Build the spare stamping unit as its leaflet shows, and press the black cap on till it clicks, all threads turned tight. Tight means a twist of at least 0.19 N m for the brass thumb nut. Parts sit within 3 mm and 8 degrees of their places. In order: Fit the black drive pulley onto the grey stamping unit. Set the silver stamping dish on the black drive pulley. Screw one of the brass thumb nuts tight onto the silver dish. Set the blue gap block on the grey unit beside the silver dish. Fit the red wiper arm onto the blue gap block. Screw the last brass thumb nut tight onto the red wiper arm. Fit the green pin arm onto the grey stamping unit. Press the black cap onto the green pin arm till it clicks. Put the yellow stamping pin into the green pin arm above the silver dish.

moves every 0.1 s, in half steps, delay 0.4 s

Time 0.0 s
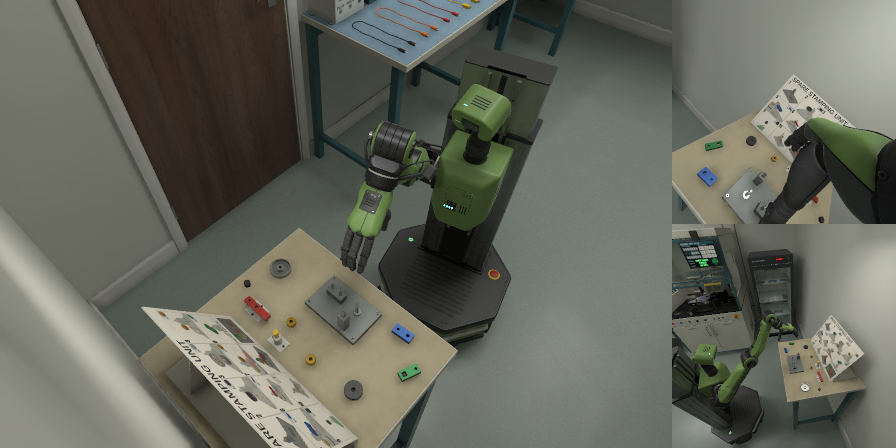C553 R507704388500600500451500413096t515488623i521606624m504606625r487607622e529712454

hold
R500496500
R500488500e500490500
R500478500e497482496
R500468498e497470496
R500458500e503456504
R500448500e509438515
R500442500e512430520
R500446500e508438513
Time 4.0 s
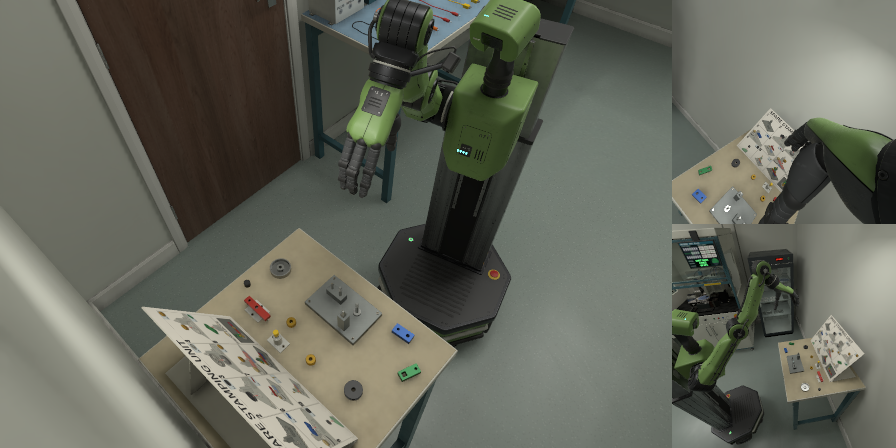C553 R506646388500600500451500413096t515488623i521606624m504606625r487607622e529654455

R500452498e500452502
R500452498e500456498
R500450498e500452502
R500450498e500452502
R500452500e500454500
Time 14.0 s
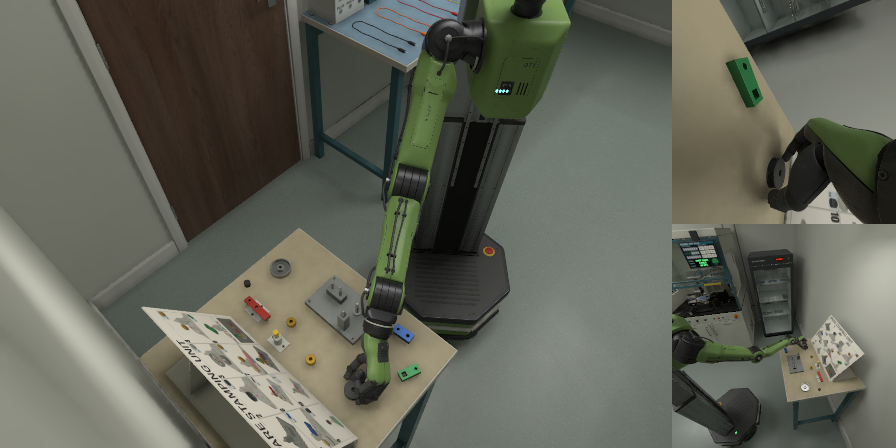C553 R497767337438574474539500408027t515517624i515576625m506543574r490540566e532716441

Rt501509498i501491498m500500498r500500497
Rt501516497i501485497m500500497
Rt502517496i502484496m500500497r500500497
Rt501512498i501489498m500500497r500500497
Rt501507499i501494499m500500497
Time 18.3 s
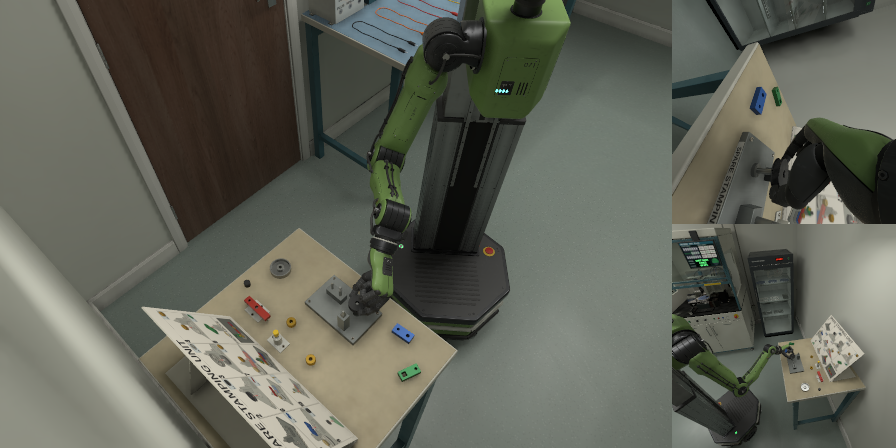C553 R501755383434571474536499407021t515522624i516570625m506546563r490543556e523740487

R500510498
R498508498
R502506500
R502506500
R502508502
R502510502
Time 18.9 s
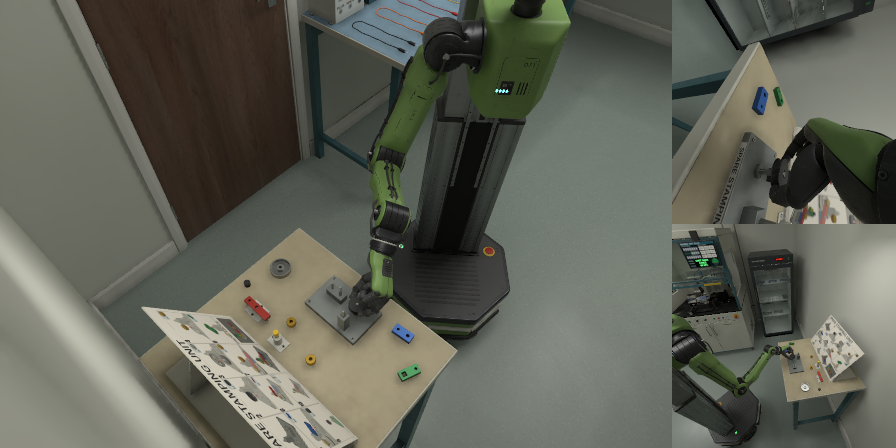C553 R501757383435571474536499407021t515522624i516570625m506546563r490543556e523740487

R500516502500498500500
R500522500
R500524500500498500500
R500520500
R500512500
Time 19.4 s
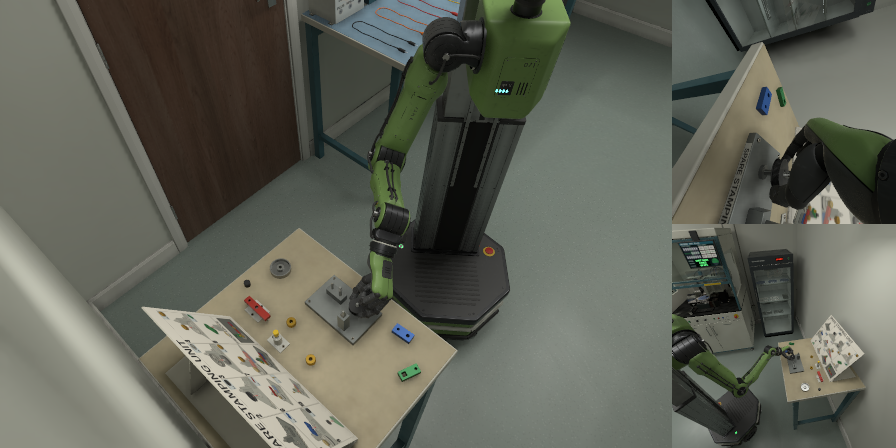C553 R501759383435571474536499407021t515522624i516570625m506546563r490543556e523740488

hold
hold
Rt501508499i501492499
Rt500499500i500499500
Rt500498500i500501500
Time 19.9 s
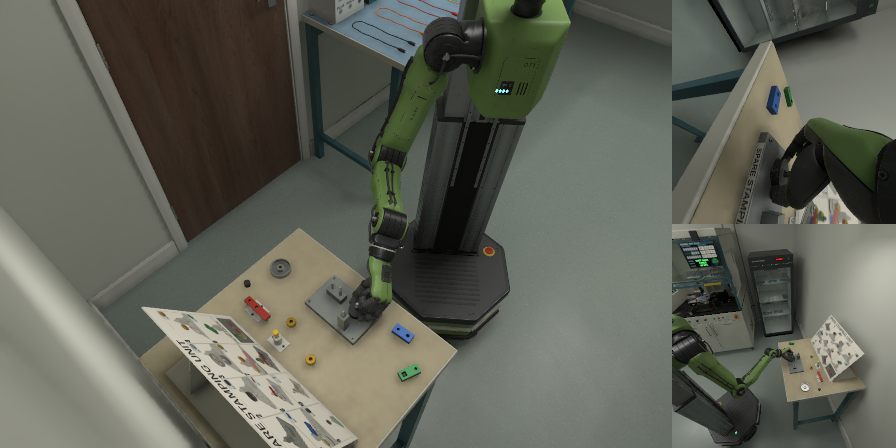C553 R501763383435571473537499407021t515522624i516570625m506546563r490543556e524741489

Rt500497500i500503500
Rt500497500i500504500
Rt500497500
Ri500503500m500499503r500499502
Ri500502500m500498507r500498506
Ri500502500m500498507r500497507
Rm500499507r500498506
Rm500500505r500499504
Rr500500503
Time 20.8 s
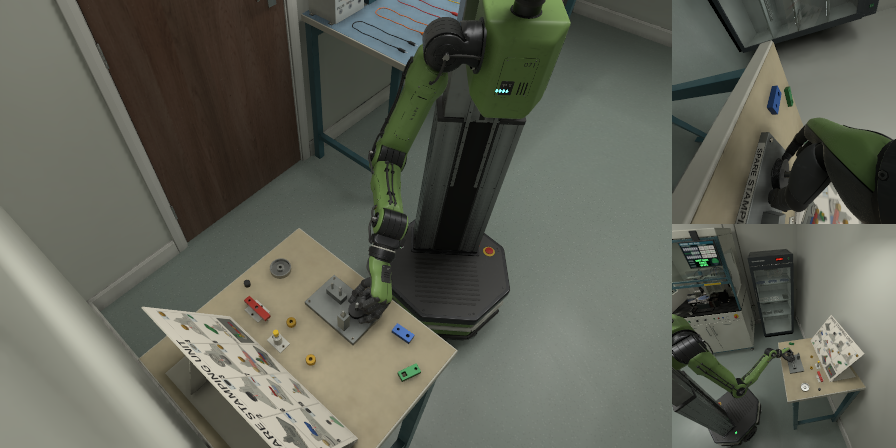C553 R501763383435571473537499407028t515517624i515575625m506545563r490543556e524741489

Rm500500502
Rm500500501
hold
R500488500
R498468500500502500500
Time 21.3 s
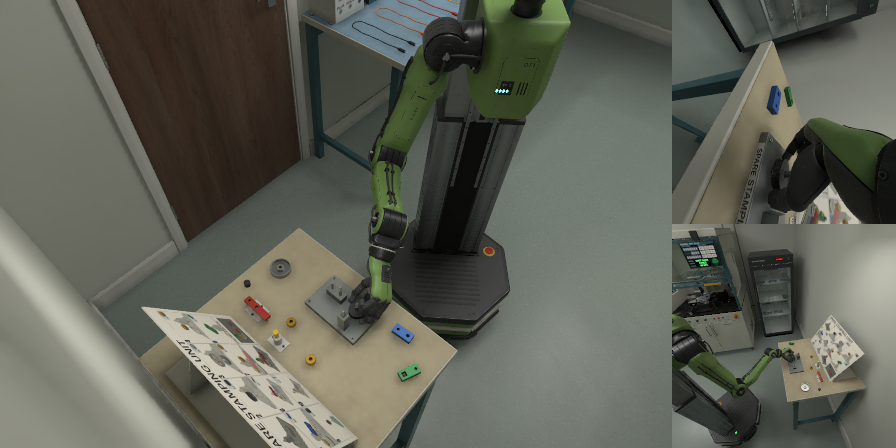C553 R501763383435571473537499407029t515516624i515577625m506543573r490540565e524741489

R492444503500506500500t500491500i500509500
R482426511502512500500t500489500i500511500
R469416519502518498500
R458412525502524498500
R445424534502528498500
R434446542502532498500
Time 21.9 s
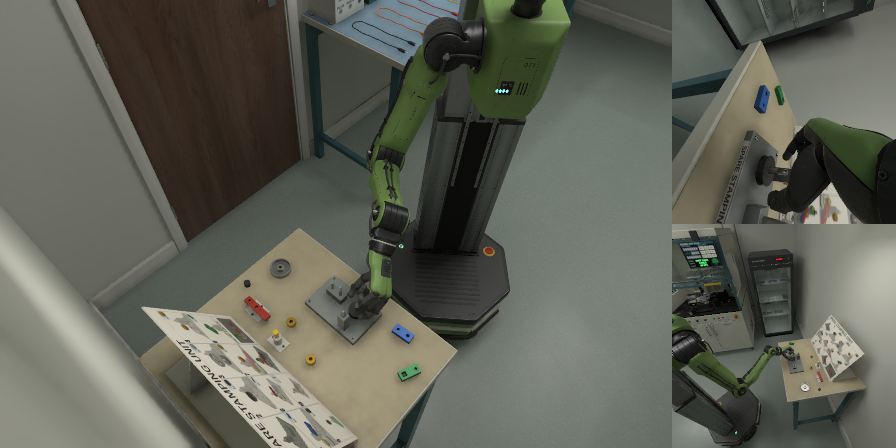C553 R500755384434571475534499406035t515513624i515581625m506543574r490540566e522740488

R423476548501536496500
R417502550501536496500
R416524553502534498500
R418536552500532498500
R419546550499532496500
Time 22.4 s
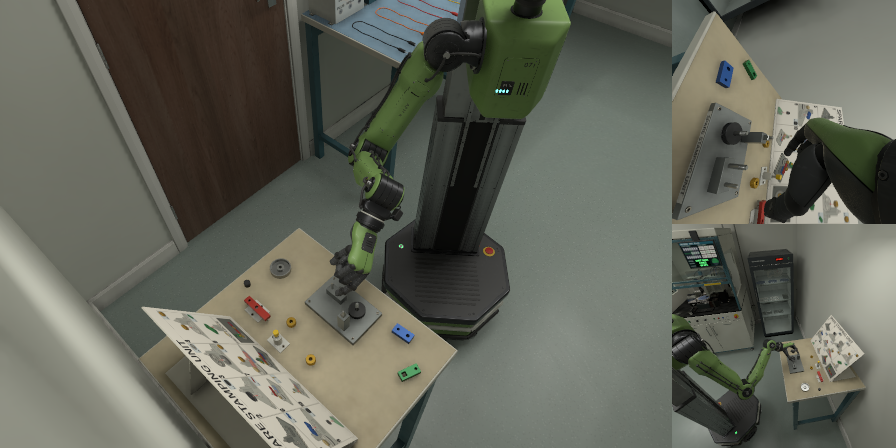C553 R487737393432573492511499401045t515505624i515588625m506543574r490540566e510733485

R421552550499530496500
R429556547500524498500
R436558541500518498500
R447552535500514498500
R462538525
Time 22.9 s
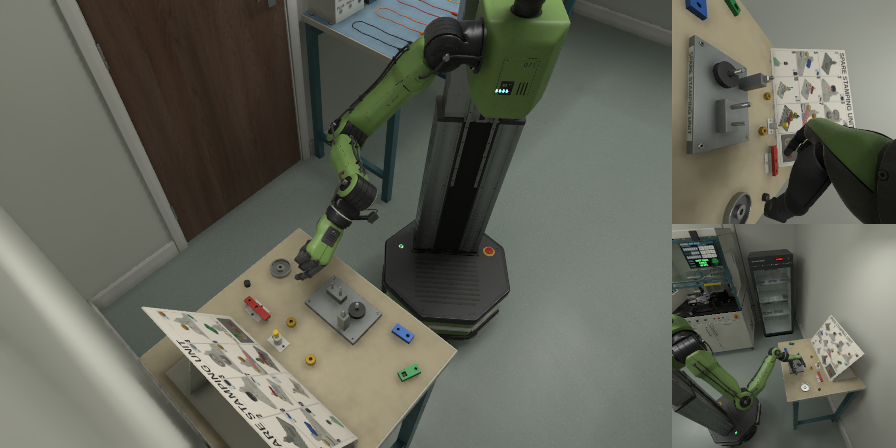C553 R465746407436575513480500402045t515505624i515588625m506543574r490540566e496724495

R480524514500504500500
R493510505
hold
hold
hold
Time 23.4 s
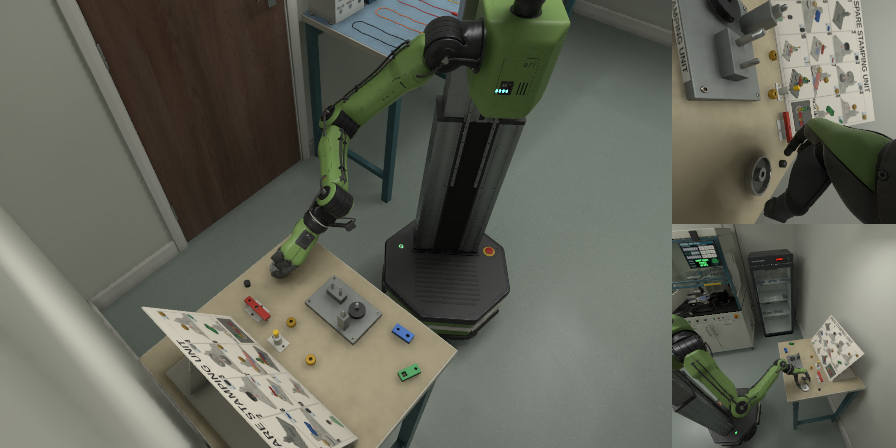C553 R452759416439576521468500405045t515505624i515588625m506543574r490540566e491720503

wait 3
R500518500500494500500
R500536500500486500500t500505500i500495500
R500542502502484500500t500506500
R502534502500486500500t500506500i500495500
R502520500t500505500i500495500
Rt500504500i500495500
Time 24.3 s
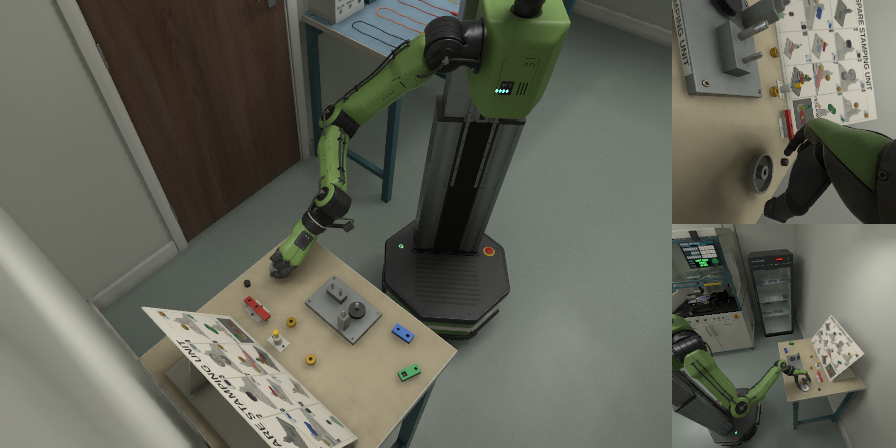C553 R451760416439577520469500405045t515505624i515588625m506543574r490540566e491720504

Ri500495500
Rt501500500i500499500
Rt501506500i500494500m500500499r500500499
Rt501513499i501488499m500500497r500500497
Rt501517498i501484498
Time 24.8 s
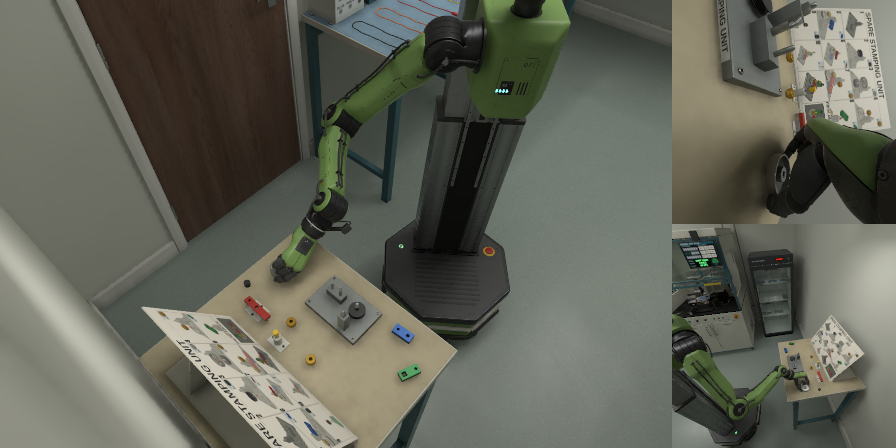C553 R451767416437577514477500403035t514512624i515580625m506543574r490540566e492721506

Rm500500497r500500497
R502496500t501517498i502483497m500500497r500500497
R511480494500502500500m500500497
R524462484500504500500m500500497r500500497
R545448468500498500500m500500497r500501497
R566442456500490500500
R575434453500486500500m500500497r500501498
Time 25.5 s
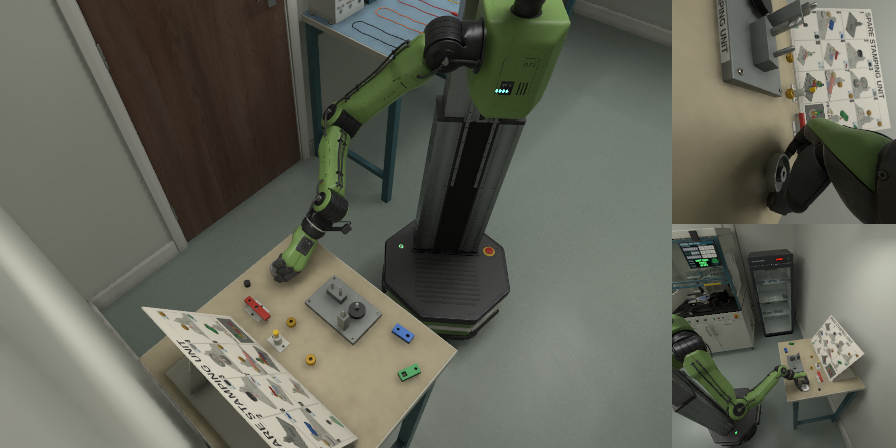C553 R451767416437577515477500403032t515514624i515579625m506543570r490540562e492721506

R575430453500484500500
R573430453502484500500m500501498r500501498
R575430453502482500500
R577434451500478500500
R581446450500476500500
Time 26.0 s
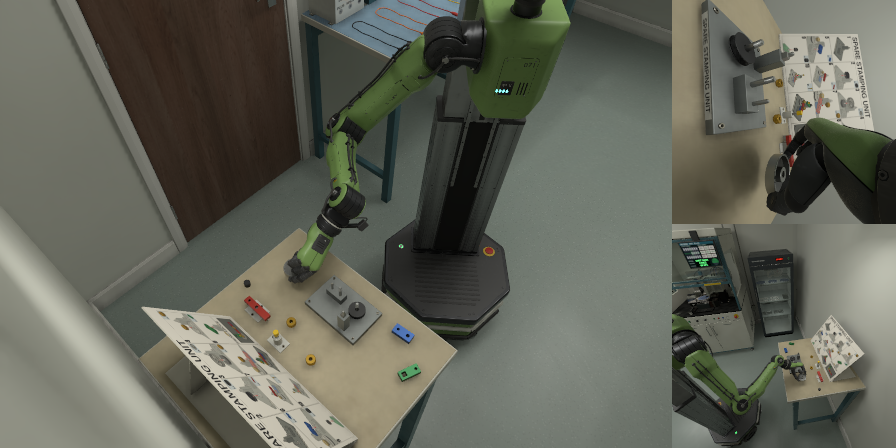C553 R464754408437577512482500402033t515513624i516578625m506543566r490541558e495725499

R582476448500470500500
R582510448500466500500
R570544456500468500500
R555566466500474500500
R539564479500482500500
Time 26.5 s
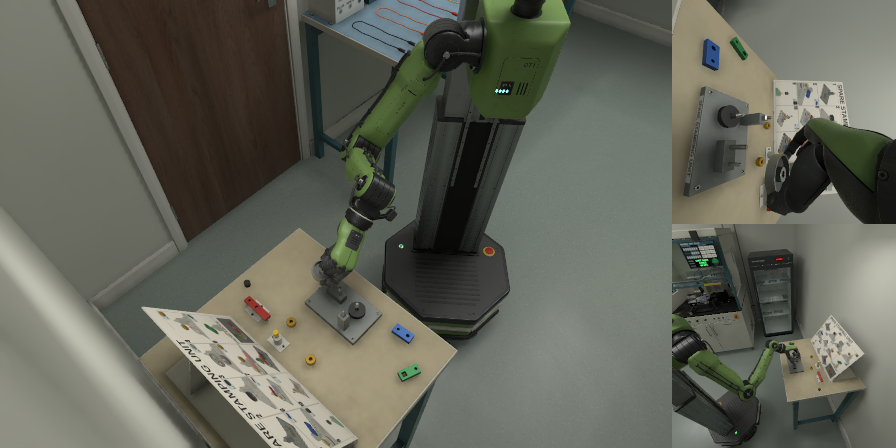C553 R483738395436576501500501400033t515513624i516578625m506544564r490542556e506730484

R526546487500488500500
R513522494498494500500
hold
hold
hold
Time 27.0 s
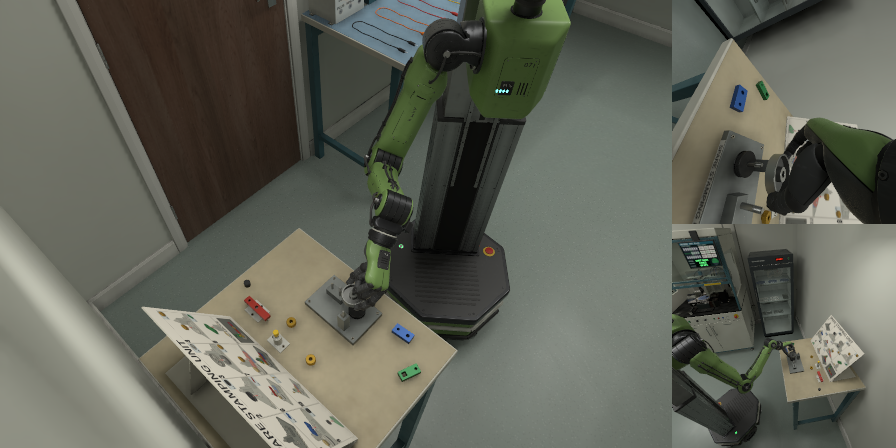C553 R498746384437576486523501403033t515513624i516578625m506544564r490542556e521738480

hold
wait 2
R502512500500500498500
R502524500
R502520500502500498500
hold
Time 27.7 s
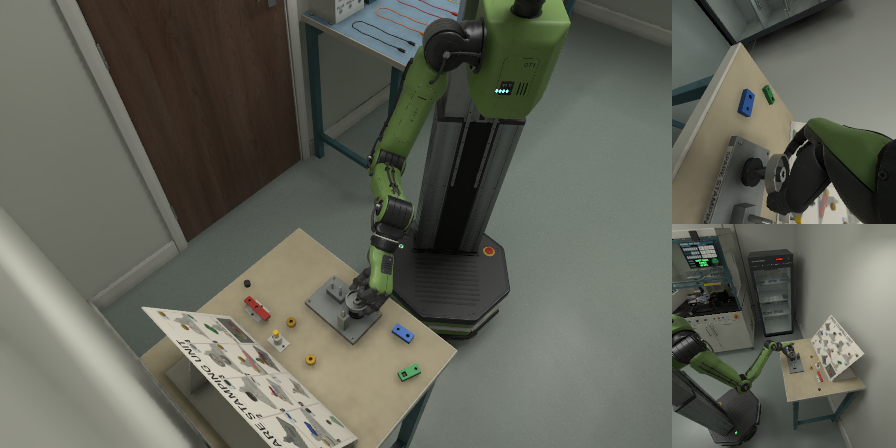C553 R501751383438576483527500404033t515513624i516578625m506544564r490542556e522738481

hold
hold
hold
hold
hold
hold
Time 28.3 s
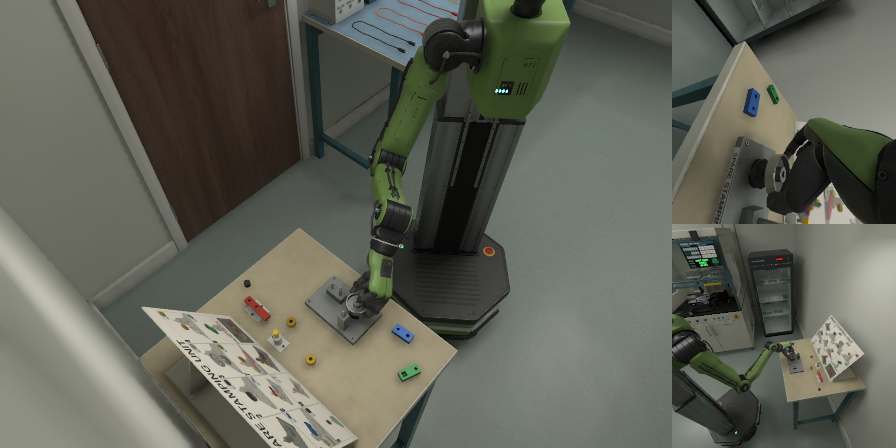C553 R501754383439577484527501404033t515513624i516578625m506544564r490542556e523739482

R500502500500502498500
R500506500499504496500
R500508500
R500508498
R502506500
R504506499500498500500
R504506501
R502510502
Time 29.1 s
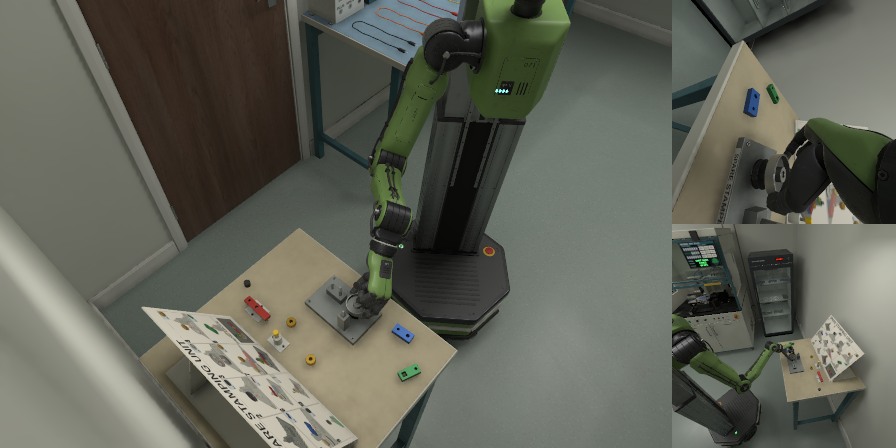C553 R501755383440578484525500403033t515513624i516578625m506544564r490542556e523739482

R502512502
R500514500
R500510500
hold
hold
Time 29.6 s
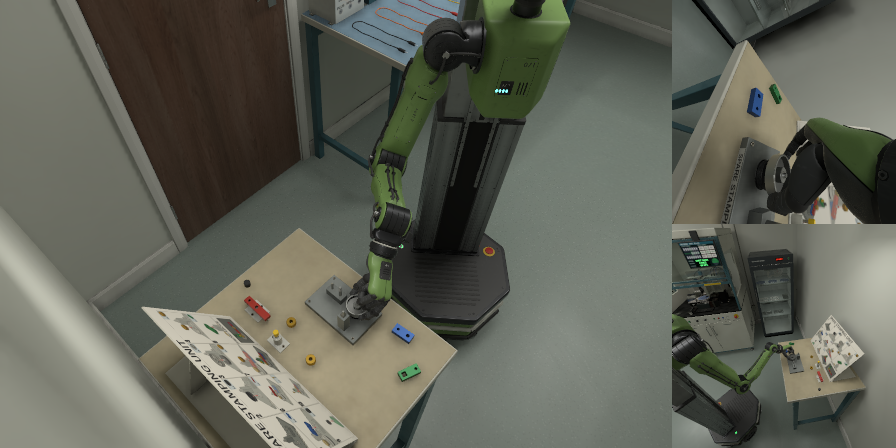C553 R501757383440578484526500403033t514513624i516578625m506544564r490542556e524739483

hold
R502500500t501509499i500492499
Rt500499500i500499500
Rt500498500i500502500
Rt500498500i500503500
Rt500497500i500504500
Rt500497500
Ri500503500m500500501r500500501
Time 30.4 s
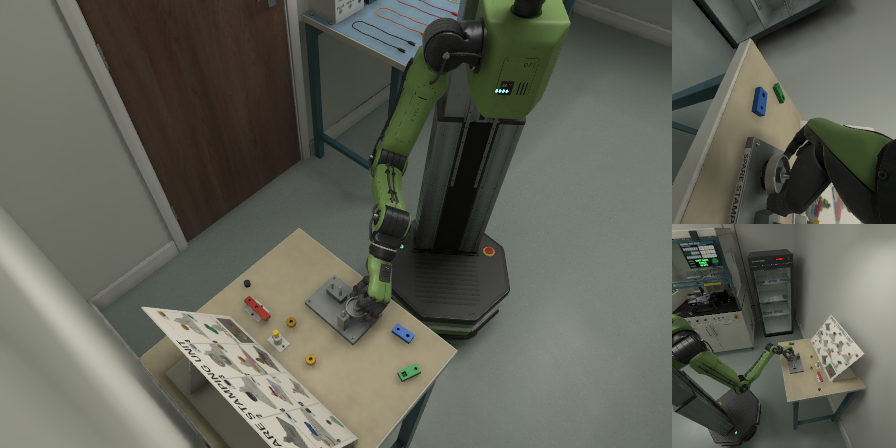C553 R501759383440578484526500403036t514511624i515579625m506544564r490542556e524740483

Rt501500500m500499505r500499505
Rm500499507r500498506
Ri500501500m500499507r500498507
Rt500501500m500500505r500499505
Rm500500504r500500504
hold
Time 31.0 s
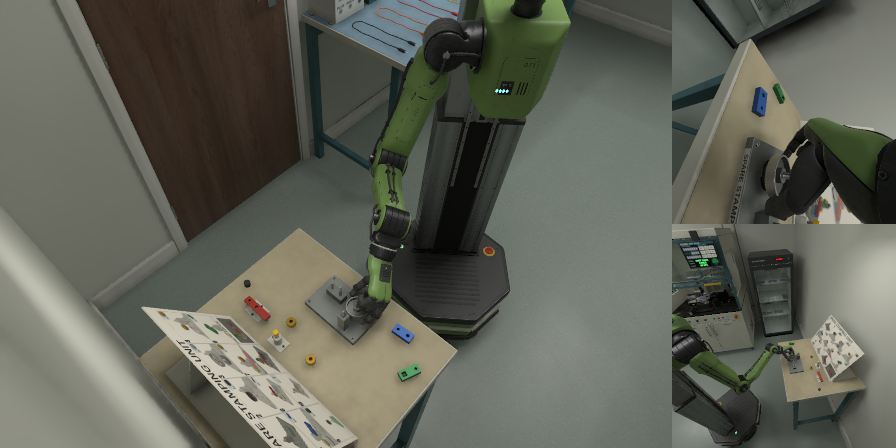C553 R501759383440578484526500403041t515508624i515584625m506544567r490542559e524740483

hold
hold
R500500500
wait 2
R498478500500502500500
R496452499500504500500t500504500i500496500
R485426496500510500500t500511500i500488500
R473416494502514500500t500511500i500488500
